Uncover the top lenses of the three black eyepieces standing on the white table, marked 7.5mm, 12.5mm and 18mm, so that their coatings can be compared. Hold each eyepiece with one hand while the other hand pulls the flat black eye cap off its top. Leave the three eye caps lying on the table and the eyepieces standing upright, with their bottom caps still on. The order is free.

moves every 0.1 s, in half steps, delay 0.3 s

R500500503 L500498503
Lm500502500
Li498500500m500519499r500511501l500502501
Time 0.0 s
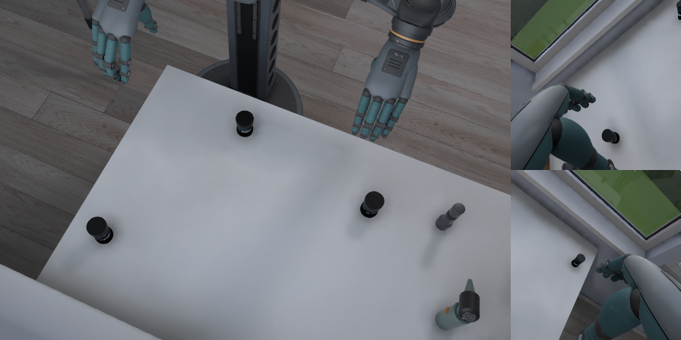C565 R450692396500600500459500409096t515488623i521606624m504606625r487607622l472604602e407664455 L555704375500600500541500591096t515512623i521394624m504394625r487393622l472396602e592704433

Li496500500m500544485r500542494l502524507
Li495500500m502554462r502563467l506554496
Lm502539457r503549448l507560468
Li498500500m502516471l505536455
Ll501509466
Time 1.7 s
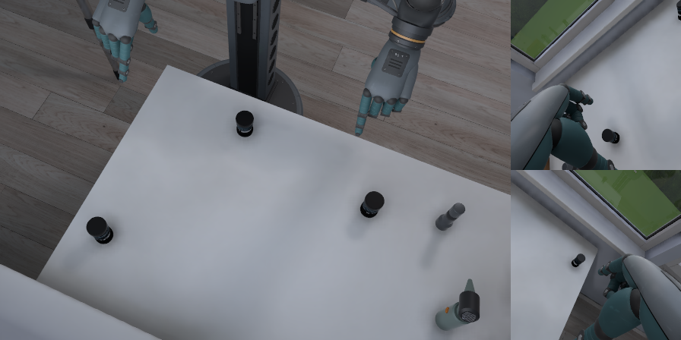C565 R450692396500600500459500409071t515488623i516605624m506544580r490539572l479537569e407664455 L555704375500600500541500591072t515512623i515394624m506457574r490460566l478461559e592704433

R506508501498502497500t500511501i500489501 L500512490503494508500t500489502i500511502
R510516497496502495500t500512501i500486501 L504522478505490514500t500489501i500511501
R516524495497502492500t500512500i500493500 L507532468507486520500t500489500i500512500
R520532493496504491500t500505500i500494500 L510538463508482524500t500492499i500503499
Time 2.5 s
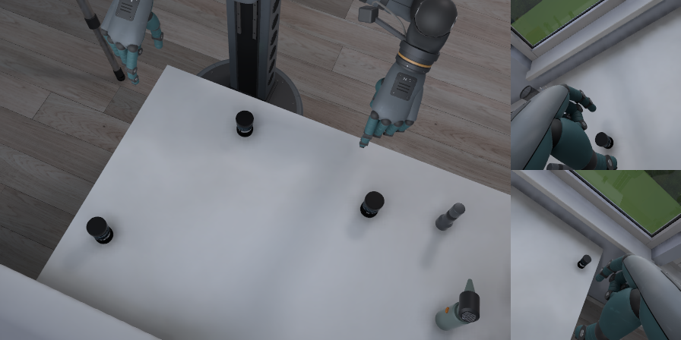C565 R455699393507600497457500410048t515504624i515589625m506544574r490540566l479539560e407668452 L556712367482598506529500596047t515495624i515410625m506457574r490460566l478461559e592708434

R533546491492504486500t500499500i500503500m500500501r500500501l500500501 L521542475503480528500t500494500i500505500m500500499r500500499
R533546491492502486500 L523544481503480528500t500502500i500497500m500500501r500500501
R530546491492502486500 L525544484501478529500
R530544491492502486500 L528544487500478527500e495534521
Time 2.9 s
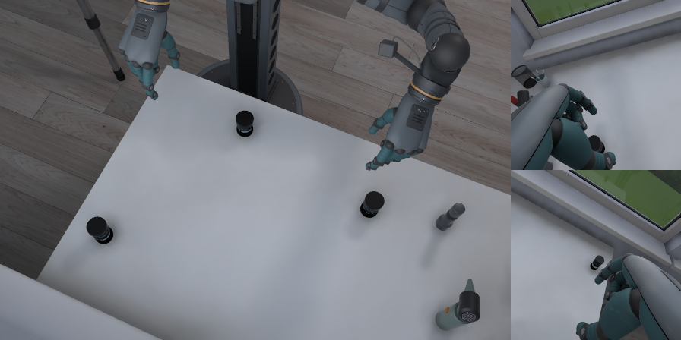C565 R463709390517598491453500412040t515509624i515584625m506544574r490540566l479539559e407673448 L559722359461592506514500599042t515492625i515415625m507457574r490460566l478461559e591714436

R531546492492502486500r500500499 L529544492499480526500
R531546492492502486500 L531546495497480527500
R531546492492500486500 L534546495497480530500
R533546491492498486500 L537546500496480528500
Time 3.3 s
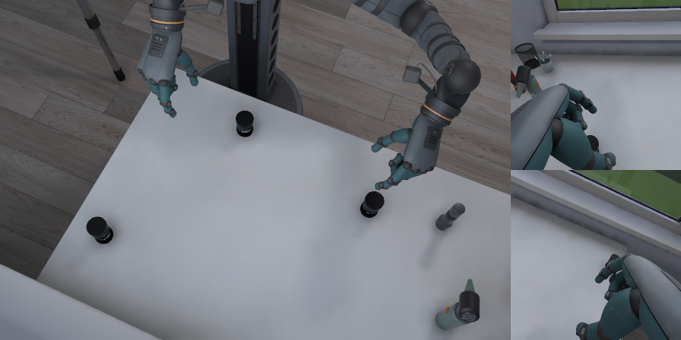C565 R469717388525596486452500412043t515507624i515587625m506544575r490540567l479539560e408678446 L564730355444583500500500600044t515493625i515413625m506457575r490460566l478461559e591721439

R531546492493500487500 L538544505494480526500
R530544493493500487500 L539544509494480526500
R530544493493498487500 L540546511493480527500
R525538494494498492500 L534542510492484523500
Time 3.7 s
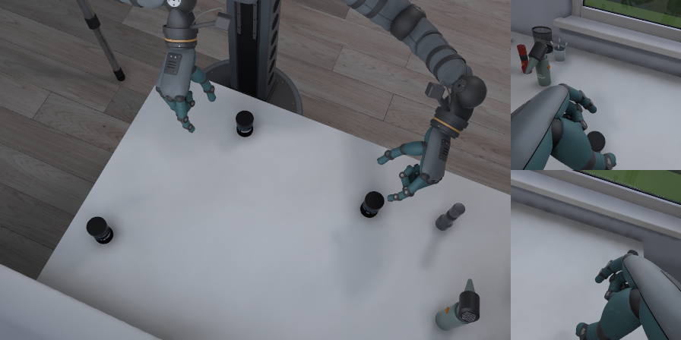C565 R478729384536591480452500412044t515507624i515587625m506544575r490540566l479539560e410688441 L572742354426567487483500599044t515494625i515413625m506457575r490460566l478461559e586733445

R520534493496500495500 L523536508493486517500
R514526495498500497500 L505530504497490512500
R509520499 L486526498
R504510499 L482516496500498503500
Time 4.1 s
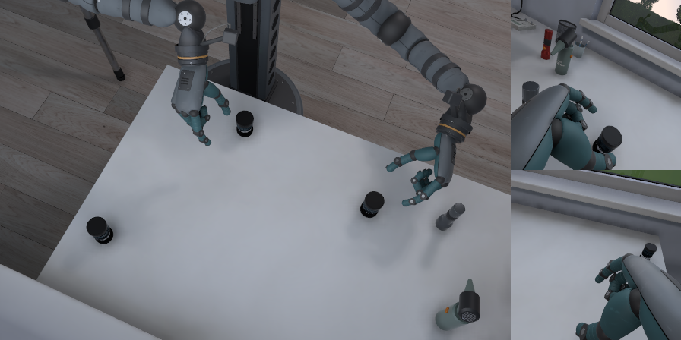C565 R485738382543587477453500412044t515507624i515587625m506544575r490540566l479539560e413695439 L580751354418550473470501595044t515494625i515413625m506457575r490460566l478461559e581741448

hold
R500500503 L497498502
hold
hold
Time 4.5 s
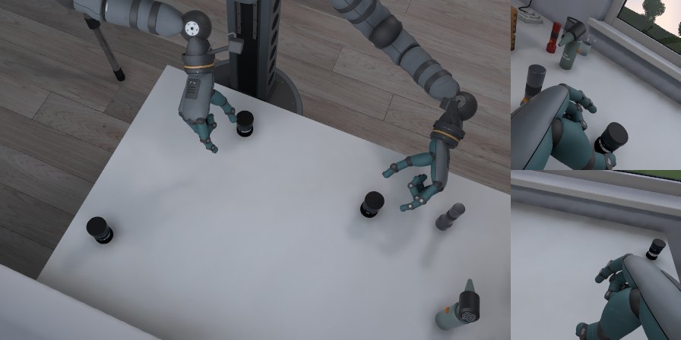C565 R487742381544587476452500412044t515507624i515587625m506544575r490540566l479539560e414697438 L578756354416546470466500594044t515494625i515413625m506457575r490460566l478461559e579743449

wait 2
R498498504 L498498504
hold
R498498504
L500498503
hold
L497500502t500497500i500503500
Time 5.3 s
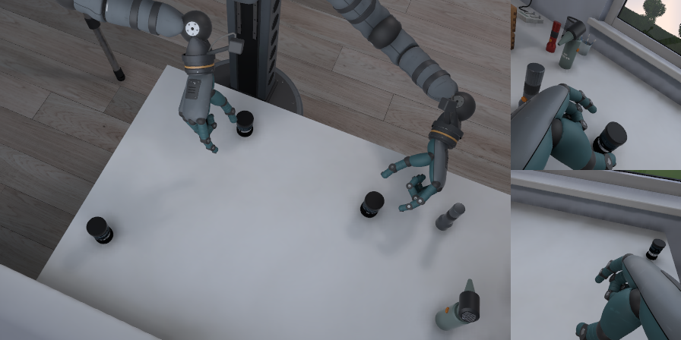C565 R487742381544587476453500412044t515507624i515587625m506544575r490540566l479539560e414697438 L578756354417546470466500594044t515494625i515413625m506457575r490460566l478461559e579743449

L489512498t500496500i500505500
L478524494i500505500
L474530492t500497500i500505500
L473528493t500497500i500505500
L473522493t500497500i500505500
L474518494t500497500i500505500
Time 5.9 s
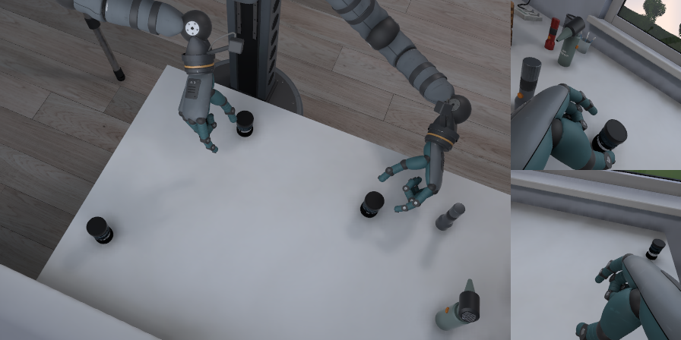C565 R486742381544587476453500412044t515507624i515587625m506544575r490540566l479539560e414697438 L576759353417546470466500594039t515490625i515418625m506457575r490460566l478461559e577745449

L479512495499500498500t500496500i500505500
L485506496t500496500i500505500
L492502499t500496500i500505500
Lt500496500i500505500
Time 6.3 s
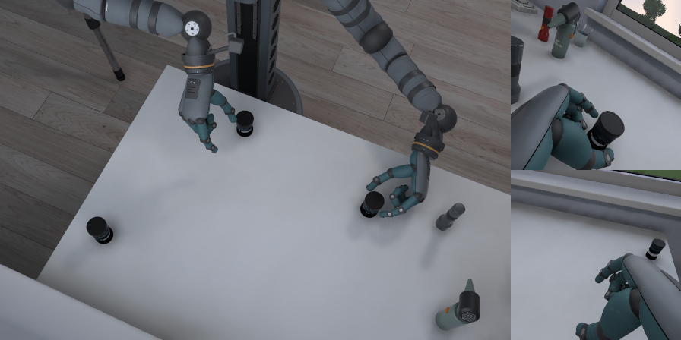C565 R486742381544587476452500412044t515507624i515587625m506544575r490540566l479539560e414697438 L570764351417546470466500594032t515487625i515424625m506457575r490460566l478461559e574748448

Lt500495500i499500500
Lt500495500
Lt500499500
Lt501484497i502518496m500500498r500500498l501499499
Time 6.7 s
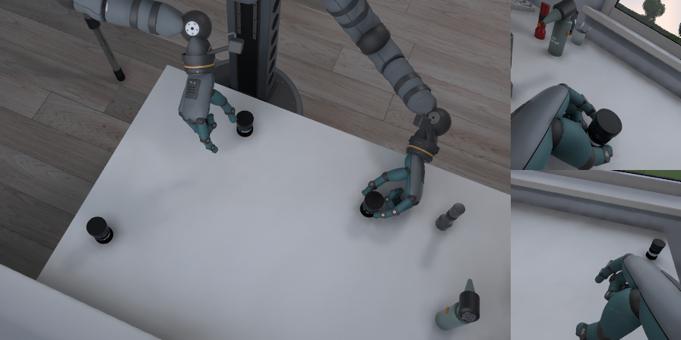C565 R487742381544587476453500412044t515507624i515587625m506544575r490540566l479539560e414697438 L568765350417546470466500594024t515482625i516430626m506457575r490460566l478461559e573748448

L498494504t502469490i505532488m500500497r500500497l501499497
L494482505500502500500t504460483i507540481m500500497r500500497
L483470507500504500500m500500497r500500497l501500497e512490506
L460472517500512500500t505460483i506540481m500500497r500500497
L436484524500520500500m500500497r500500497l500500498
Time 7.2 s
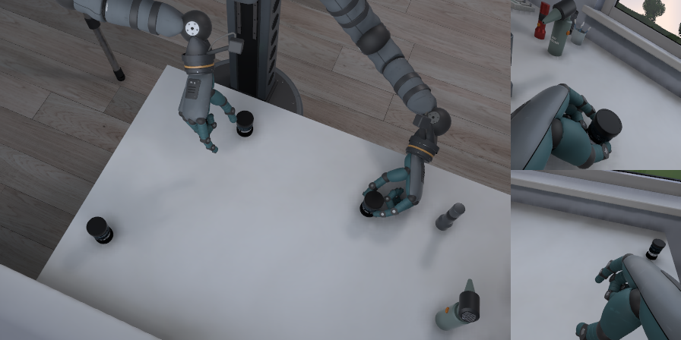C565 R487742381544587476453500412044t515507624i515587625m506544575r490540566l479539560e414697438 L568765350417546470466500594019t515477624i516431625m506456572r490460564l479460557e574748448

L418490530498526501500m500500497r500500497l500500498
L409494531498528501500
L407494532500528500500m500500497r500499497l500499498
L407494532500528500500
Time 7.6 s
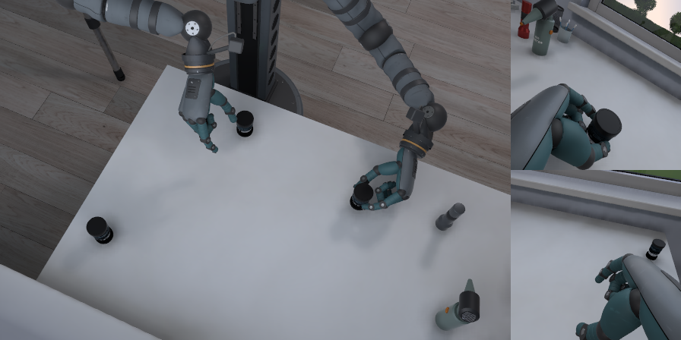C565 R487742382544587476453500412044t515507624i515587625m506544575r490540566l479539560e414697438 L558761354414547479477500597018t515476624i516431625m506456568r490460561l479460554e574748451

L407494532500528500500t506461484m500500497l500499498
L407494532500528500500m500499498r500499499l500499499
L407494532501530502500
L405494532501530502500
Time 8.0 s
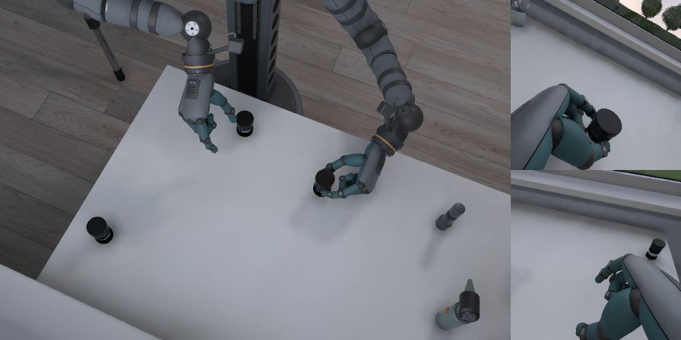C565 R486742381544587476452500412044t515507624i515587625m506544575r490540566l479539560e414697438 L537760362412547498498500600018t515476624i516431625m506456565r490459558l479459552e572750452

L406494531498528501500m500499499r499499499
L407494532498528501500
L412494532500526500500
L420496529500524500500
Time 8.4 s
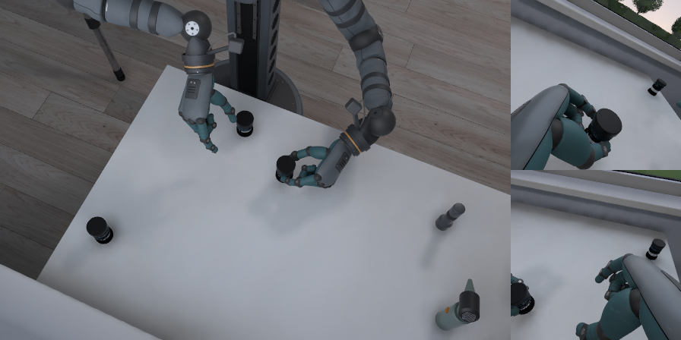C565 R486742381544587476452500412044t515507624i515587625m506544575r490540566l479539560e414697438 L516759369413546518521500598019t515477624i516431625m506455563r490458557l478459551e569752449

L436496521500518500500
L459496515500512500500
L480496510
L495498504500502500500
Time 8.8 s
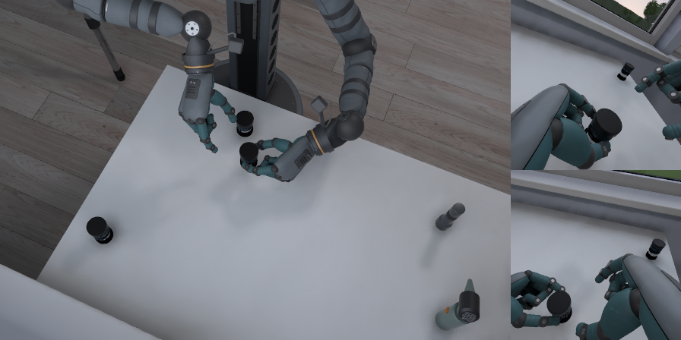C565 R486742381544587476452500412044t515507624i515587625m506544575r490540566l479539560e414697438 L498758376418546535539500592019t515477624i516431625m506455563r490458556l478459551e565753443

hold
hold
R504510499t500503500i500496500
R510522497t500505500i500494500
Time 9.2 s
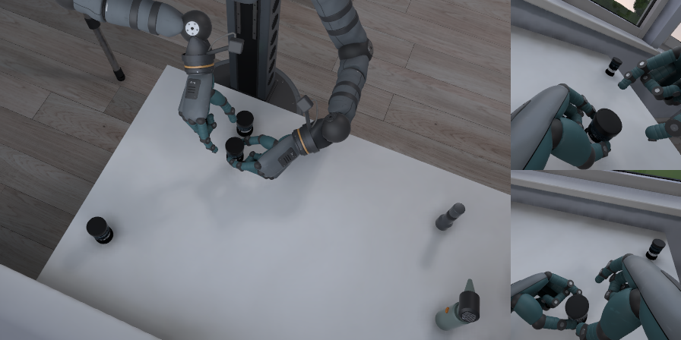C565 R487742381544587476453500412044t515507624i515587625m506544575r490540566l479539560e414697438 L494758378420546538543500590019t515477624i516431625m506455563r490458556l478459551e564753442

R513528498
R515526497t500504500i500495500
R512524496t500504500i500495500
R510520497i500495500
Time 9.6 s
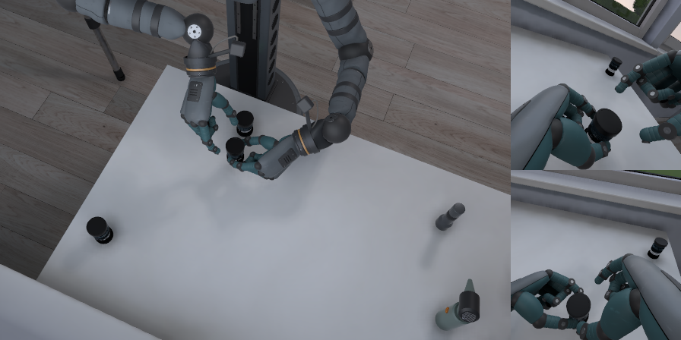C565 R488745381544587477453500412040t515509624i515584625m506544575r490540566l479539560e415699438 L494758378420546538543500590019t515477624i516431625m506455563r490458556l478459551e564753442

R509516499t500503500i500495500
R506512498t500504500i500495500
R503506500t500504500i500495500
R500502503t500504500i500496500 Lt506461483r500499499
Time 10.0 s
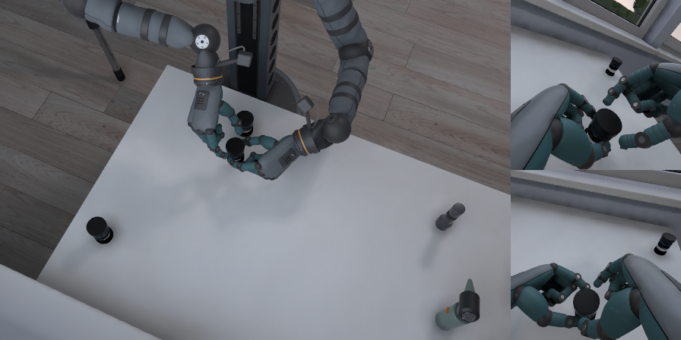C565 R491751380544587476453500412031t515514624i515577625m506544575r490540566l479539560e419703436 L494758378420546538543500590019t515477624i516431625m506455563r490458556l478459551e564753442

Rt500504500i499500500
Rt499500500
Rt501515497i502484496m500500498r500500499l500500498
Rt502530492i504469490m500500497r500500497l501500497
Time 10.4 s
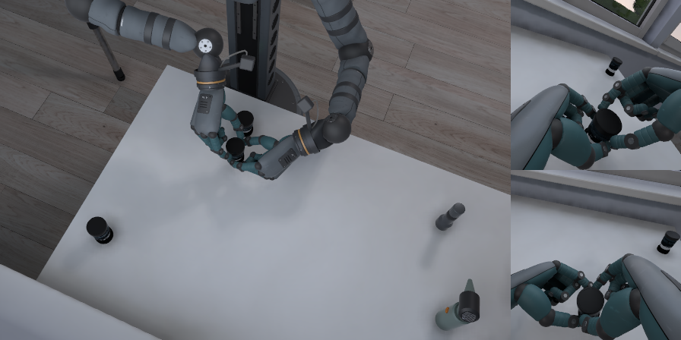C565 R492752379544587476452500412025t515518624i515573625m506544575r490540566l479539560e419703436 L494758378420546538543500590019t516477624i516431625m506455563r490457556l478459551e564753442

Rt504540485i506460483m500500497
R500496503m500500497r500500497l501501497
R500492503t504541484i507460482m500500497r500500497
R500488503m500500497r500500497l500500498
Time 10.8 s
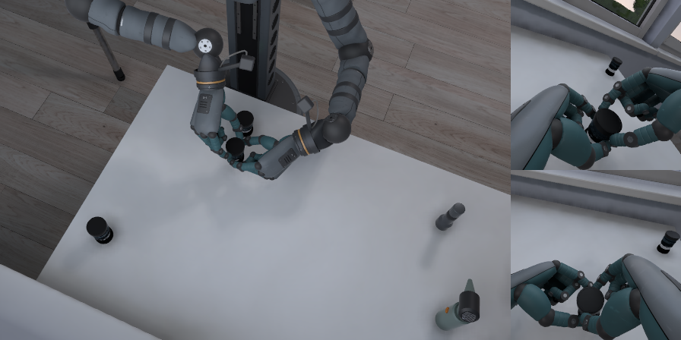C565 R492752379544587476452500412022t515521624i515571625m506544573r490540564l479539558e419703436 L494758378420546538543500590019t516477624i516431625m506455563r490457556l478459551e564753442

R500484503m500500497r500500497l500500498
R500480503
R500476503m500500497r500501497l500501498 L500504503499500498500
R498478504
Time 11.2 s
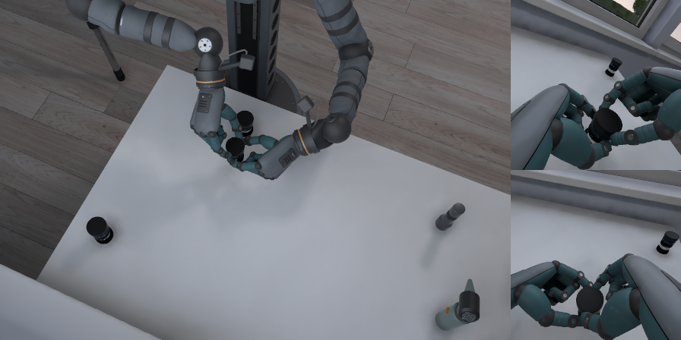C565 R491751379544587477452500412021t515522624i515571625m506544568r490540560l479540555e419702436 L494758378420546538543500590019t517477624i516431625m506455563r490457556l478459551e564753442

R500480503m500500497l500501498
R498482501m500501498r499501499
R500486503
hold
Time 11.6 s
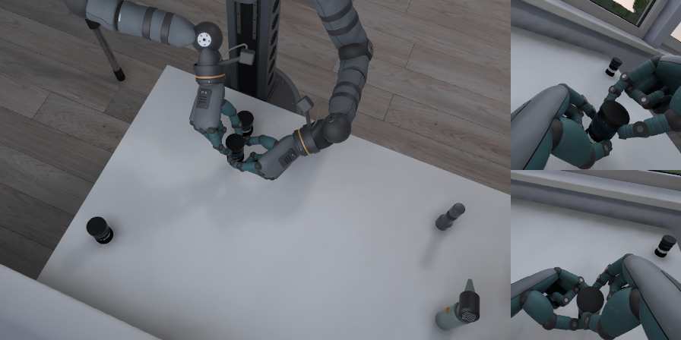C565 R492746379544587476453500412021t514522624i516571625m506544565r491541557l479541552e419700436 L494758378420546538543500590019t518477624i516431625m506455563r490457556l478459551e564753442

Rt506540484m500501499r500502499l500501499
hold
hold
R493504507t504534488i505465486 L518498497500494500500t502466488i505535485
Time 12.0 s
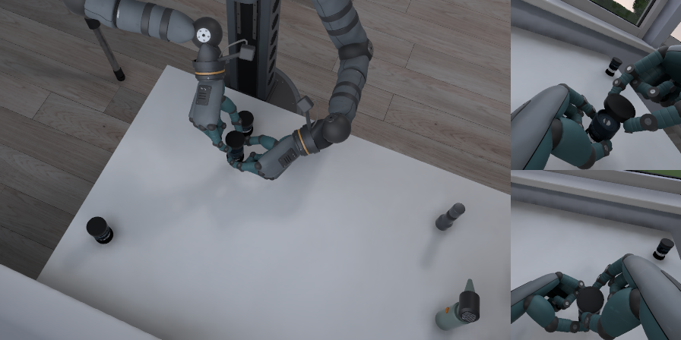C565 R492744379544587476453500412021t514522624i516571625m506545563r490542557l478541551e419699436 L494758378420546538543500590019t518477624i516431625m506455563r490457556l478459551e564753442

R485508513502502503500t503530490i504468489 L540498491500486500500t501471490i504532488
R478514521502502506500t503527492i504472491 L566500482500478500500t501473492i504529490
R473520524502502506500t502525493i504474492 L586502475500472500500t502475493i501527491
R465528530504502509500t501523494i504475493 L596504472500470500500t504477494i498526491
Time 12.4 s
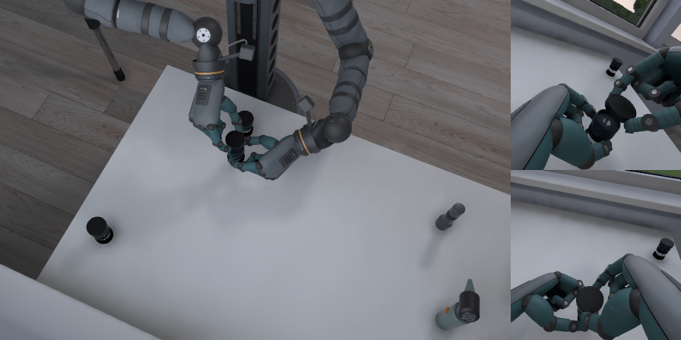C565 R491745380544587476452500412022t515521624i515571625m506545563r490543556l478542551e418699436 L497758377419546535540500592019t518477624i516431625m506455563r490457556l478459551e565753444

R460532537507504510500t501522494i503476493 L598502471500468500500t505477494i500524492
R458534538506504508500i504477493 L599502470500466500500t504477494i503522493
R458534538505504511500t501521495i504478494 L599502470500466500500t502478494i503521493
R458534538505504511500 L598502471500468500500i503520494
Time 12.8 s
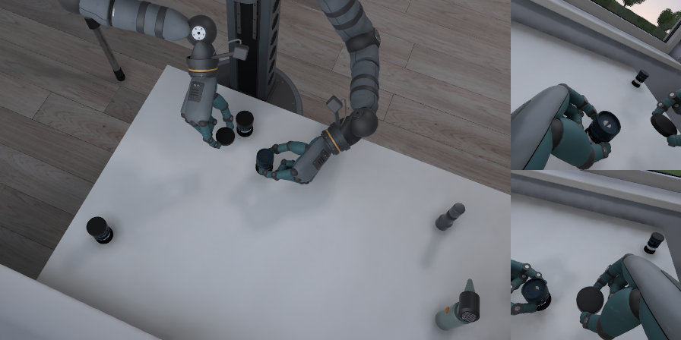C565 R484750385538590478451500413022t516521624i514571625m506545563r490543556l478542551e414700439 L516759370413546517519500598020t516479625i515432625m506455563r490457556l478459551e570752451

R458534538507504510500 L598502471500468500500t501479495
R457532536507502510500 L597502470499466498500
R460530534504502509500t501521495 L597502470499466498500
R467530529503502508500 L595502471500468500500
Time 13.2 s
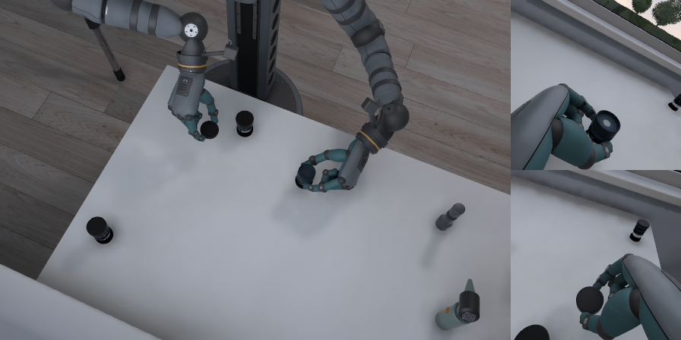C565 R476757393531593481448500414023t516521624i515571625m506545563r490543556l478542551e410701441 L535760363411546497497500600020t517478624i515432625m506455563r490457556l478459551e572751453

R475528523505502506500t501520495 L589502473500470500500
R485526513i502479494 L566508479500476500500
R495524504 L545514487500484500500
R498520501 L523520494499492498500
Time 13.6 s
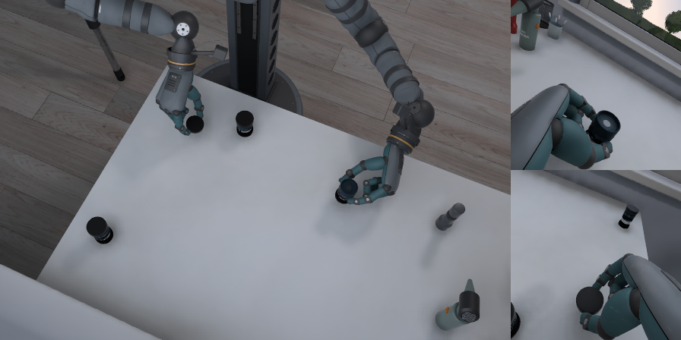C565 R467764400525595484447499415023t515520624i515571625m506545563r490543556l478542551e405703444 L557760354415546475472500596021t517479624i515432625m506455563r490457556l478459551e573749453

R500514503 L504520499
L497514502t500479495
hold
L500500503502500499500
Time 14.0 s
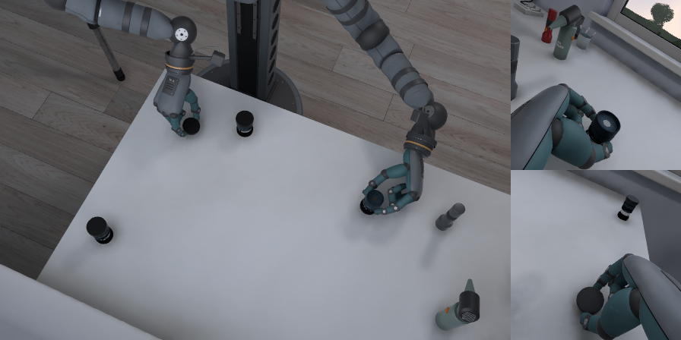C565 R465770401523596485446500416023t515520624i514571625m506545563r490543556l478542551e405706445 L568764350419546464460500592021t517479624i515432625m506455563r490457556l478459551e573749451

hold
hold
Rt500515497i503484496 L497500502t500484496i502515496
Rt500505499i501495499 Lt500495499i501505499
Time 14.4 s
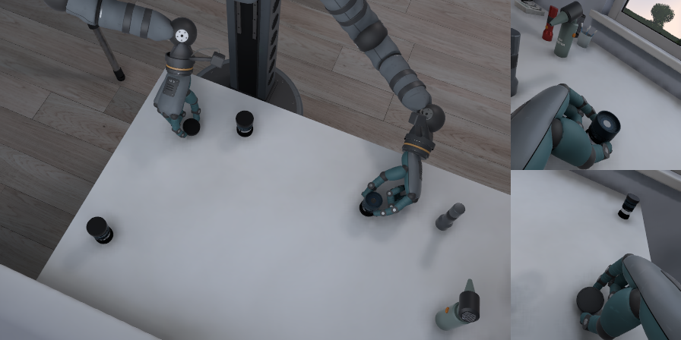C565 R465770401523596485446500416023t515520624i514571625m506545563r490543556l478542551e405707445 L568766350419546464460500592021t516479624i515432625m506455563r490457556l478459551e573749451

R498500501t500499500i500501500 Lt500501500i500499500
Rt500499500 Lt500501500i500499500
Rt500499500i499501500 Lt501501500i500498500
R500500503t500498500i500502500 Lt500502500i500498500
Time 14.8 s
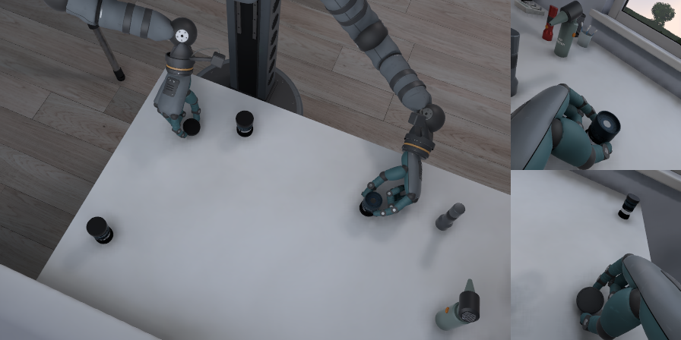C565 R466770401523596485446500416024t515519624i515572625m506545563r490543556l478542551e405707445 L568766350419547464460500592022t516480624i515431625m506455563r490457556l478459551e573749451

Rt500495500i500506500m500499502r500499501l500499501 L500498503t500505500i500493500m500501502r500501501l500501501
Rt500489500i501511500m500499505r500499502l501497503 Lt499509500i500489500m500501505r500501502l500501504
Rt500485500i501512500m500500506r500498506l500499504 Lt499512500i500486500m500500506r500502506l500501503
Rt500489500m500500506r500499504l501498504 Lt499508500m500500506r500501504l501501506
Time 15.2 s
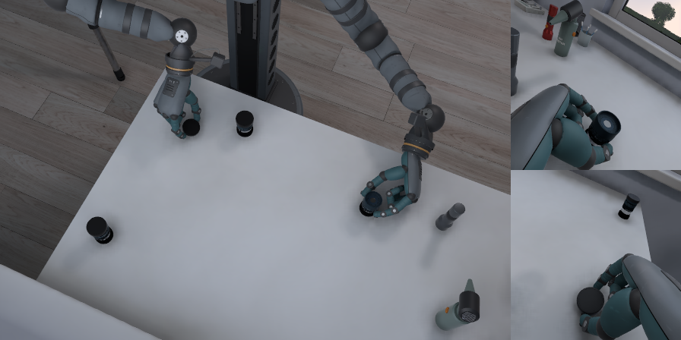C565 R465771401523596485446500416028t515517624i514574625m506545563r490543556l478542551e405707445 L568766350419547465460500592026t516482625i515429625m506455563r490457556l478459551e573749451

Rt500498500m500500505r500499507l501499505 Lm500500506r500502504l501501504
Rm500499505 Lm500501505r500502503l501501504
R500498503t500503500r500499503l500500503 L500494503r500501503
R500490503r500500501 L505478504
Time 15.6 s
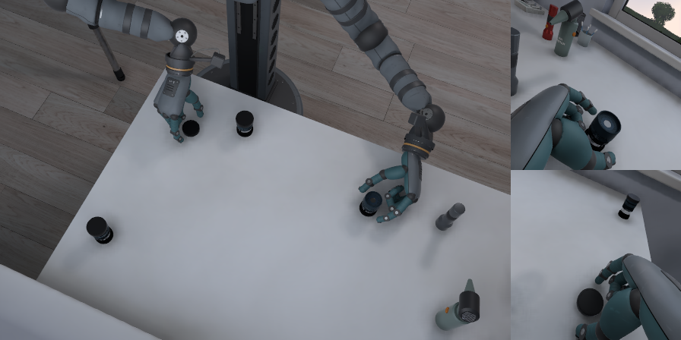C565 R465771401523596485446500416048t515503624i515587625m506545570r490541561l478539555e405707445 L568766350419547465460500592044t515494625i515414625m506456570r490459561l478460557e573749451

R498482504l500500501 L510460507
R498472504 L506442518500504500500r500499501
R502464503499498498500 L493434527498508501500
R515462504498494497500 L465450540498518501500r500499501
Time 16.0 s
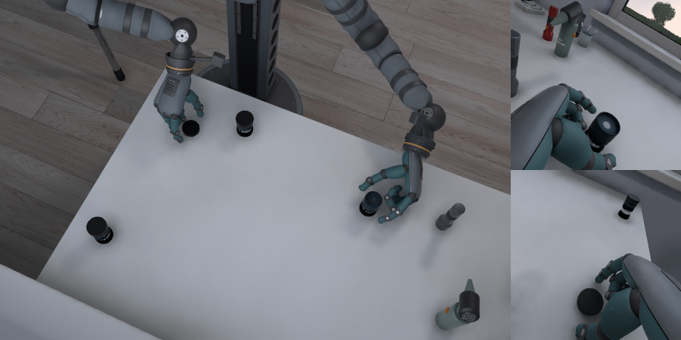C565 R466769401523596485446500416045t515506624i515587625m506544574r490540566l479539559e404705445 L569763350419547464460500592045t515494625i515413625m506456574r490461564l479461559e574748452

R528462502496492495500 L438476550500526500500
R540462503495490494500 L422492556500530500500r500500501
R545462504496488491500 L415500559500530503500e494508529
R545464504496488491500 L413504561500532503500
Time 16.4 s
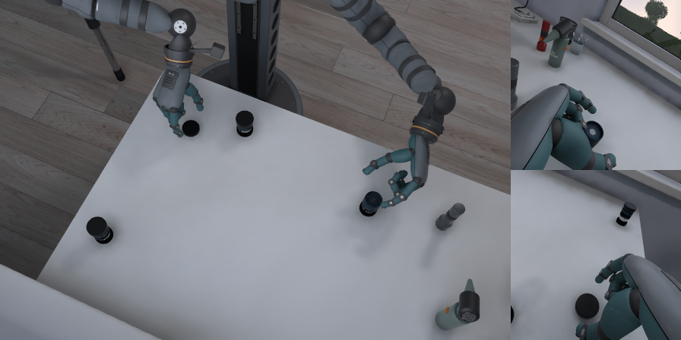C565 R467763402525596485448500415045t515506624i515587625m506544574r490540566l479539559e404702445 L566752356417546470466500594045t515494625i515413625m506456574r490460565l479461560e577746455

R546464506496488491500 L413504561500532500500
R545464507496488491500 L415504559500532500500
R540468508496488491500 L414506562500532503500
R536474509497490492500 L414504562500532503500
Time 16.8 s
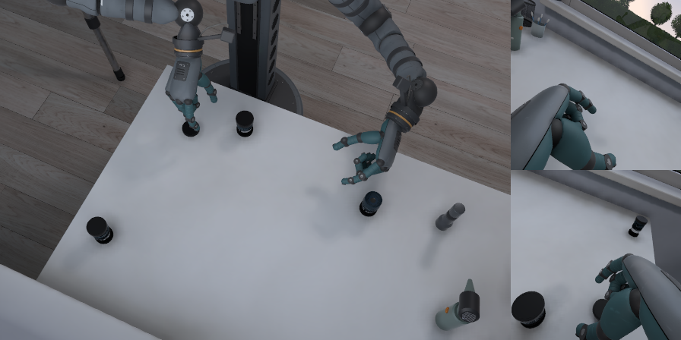C565 R478753402533593484456500410045t515506624i515587625m506544574r490540566l479539559e408699442 L546752371411546493492500600045t515494625i515413625m506456574r490460566l479461560e575749463

R532482507498492494500 L414504562500530500500
R527496503498494497500 L417506560500528500500
R521508502498496497500 L423508554500526500500
R516514501 L438512540500516500500
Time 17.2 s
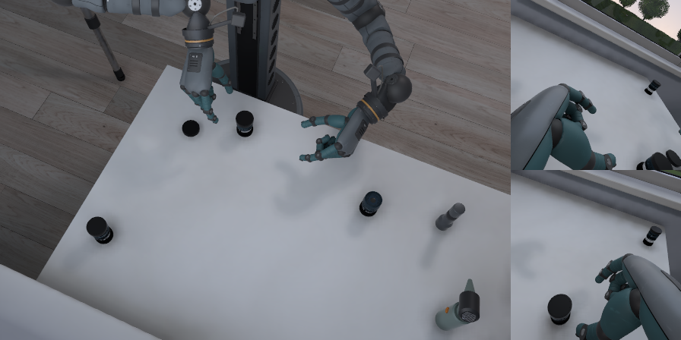C565 R487747403539591485464500407045t515506624i515587625m506544574r490540566l479539559e411697440 L527753385412545514515500599045t515494625i515413625m506456574r490460566l479461560e572751467

R507516500 L456512524500506500500
R503510500 L477508512
hold
hold
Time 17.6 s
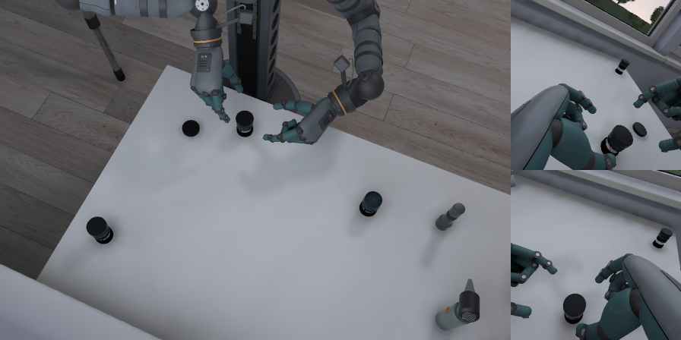C565 R492749403541590485466500406045t515506624i515587625m506544574r490540566l479539559e414700438 L512756396415545527530500595045t515494625i515413625m506456574r490460566l479461560e569752470

hold
hold
R504510499t500502500i500497500 L490512503t500498500i501502500
R510522497t500504500i500495500 L477526506t500496500i501505500
R514528495t500504500i500495500 L474530509i500505500
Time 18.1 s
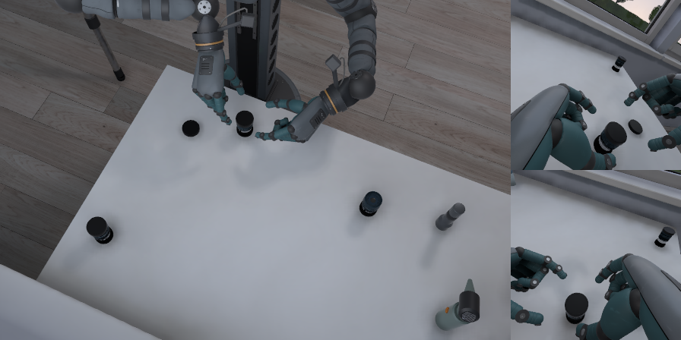C565 R492750403541590485466500406045t515506624i515587625m506544574r490540566l479539559e414700438 L510756397415545527531500595045t515494625i515413625m506456574r490460566l479461560e569752470

R513528498t500504500i500495500 L473528510t500496500i500505500
R512526499t500504500i500495500 L473524510t500497500i500505500
R510522497t500504500i500495500 L474518509t500497500i500505500
R508518497t500503500i500495500 L479512508t500497500i500505500
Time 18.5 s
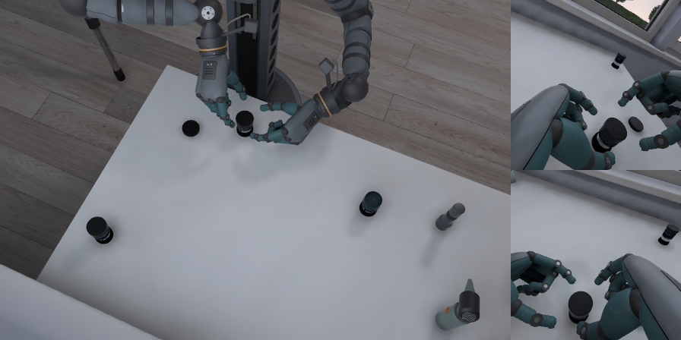C565 R494755401541590485466500406038t515510624i515582625m506544574r490540566l479539559e417703437 L506762398415545527531500595039t515491625i515418625m506456574r490460566l479461560e565754472

R506514501t500504500i500495500 L483506507t500496500i500505500
R504506502t500504500i500495500 L491502504t500496500i500505500
Rt500504500i500495500 Lt500496500i500505500
Rt500504500i500495500 Lt500496500i500505500
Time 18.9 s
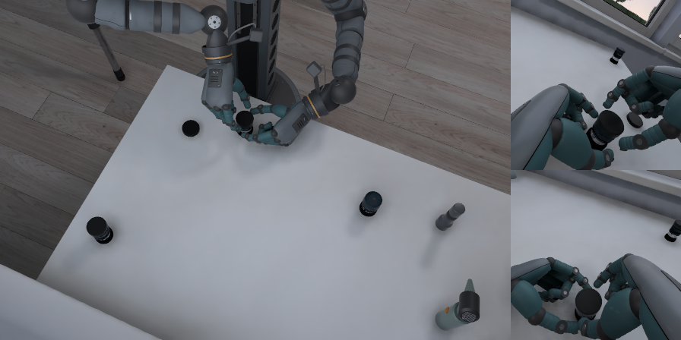C565 R497760401541590485466500406031t515514624i515576625m506544574r490540566l479539559e419706436 L500766399415545527531500595032t515487625i515424625m506456574r490460566l479461560e563755473

Rt500504500i500499500 Lt500495500i500505500
Rt501509499i501491498 Lt500495500i500501500
Rt502525494i503475492m500500497r500500497l500501498 Lt500495500
R498500501t504539486i506463484l501500497 Lt500491498i501511497r500500499
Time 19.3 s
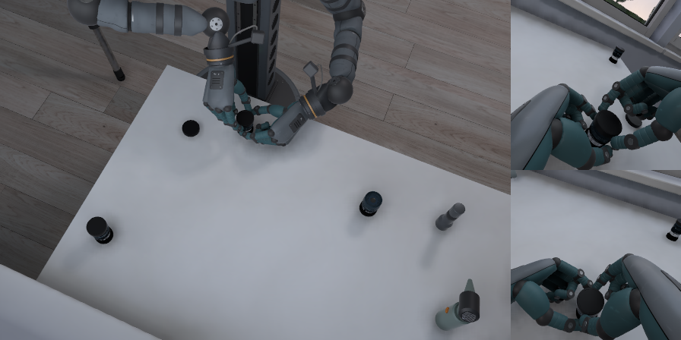C565 R497760401541590485466500406025t515517625i515572626m506544574r490540566l479539559e420706436 L500766399415545527530500595025t515483625i515429626m506456574r490460566l479461560e563755473

Rt504541484i507461482m500500497r500500497l501501497 Lt502476493i504527491m500500497r500500497l500500498
R497496502t504541484i508460482m500500497r500500497l501501498 Lt504463486i507539482l501500497
R497492502m500500497r500500497l500500498 Lt504461484i507541480m500500497r500500497
R498488501m500500497r500500497l500500498 Lt504461484m500500497r500500497l501499497
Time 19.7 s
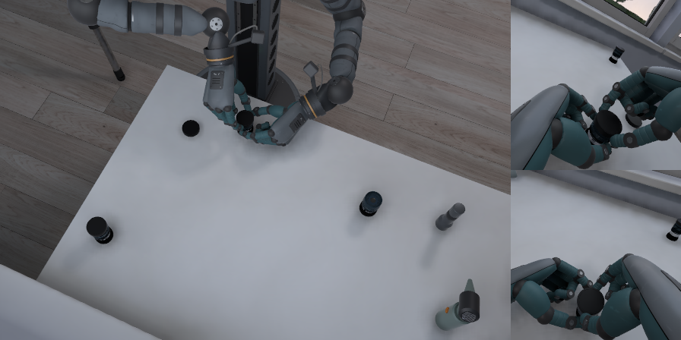C565 R497760401541590485466500406022t515520624i514570625m507544571r490540563l479539557e420707436 L500766399415545527530500595020t515479624i515431625m506456574r490460566l479461559e563755473

R501484502t503540484i508459481m500500497r500500497l500500498 Lm500500497r500500497
R500480503 Li508541480m500500497r500500497l500500498
R498478504m500500497r500501498l500501498 Lm500500497r500500497l500500498
R498480504
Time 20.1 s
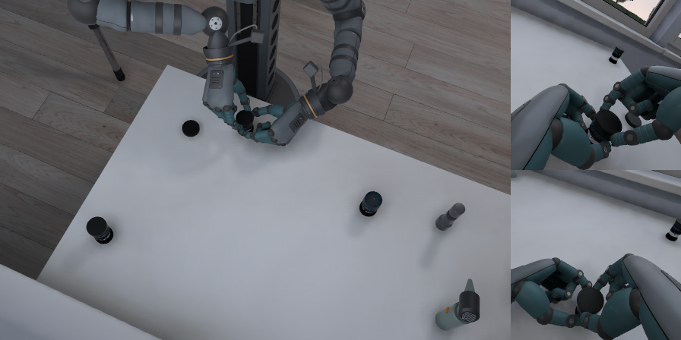C565 R497759401541590485466500406021t516521624i514571625m507544568r490540560l479540555e419706436 L500766399415545527530500595018t516477624i515431625m507456570r490460562l479461556e563755473

R500480503 Lm500500497r500499498l500499498
R498482501m500501498r499501499l500501499
R498486501
Lt503462484m500499498r499499499l500499499
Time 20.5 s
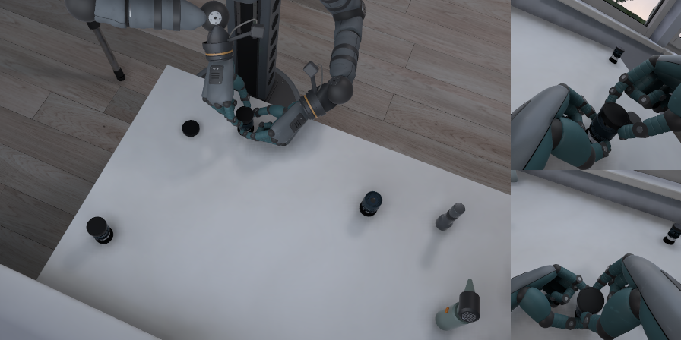C565 R497754401541590485466500406021t515521624i514571625m507544564r490541557l478541552e419703436 L500766399415545527530500595018t516477624i515431625m507456566r490460558l479460553e563755473

R500498503r500501499
hold
Lr500498499
R497498500t503537487i507462484 Lt502472491i506531488r500499499
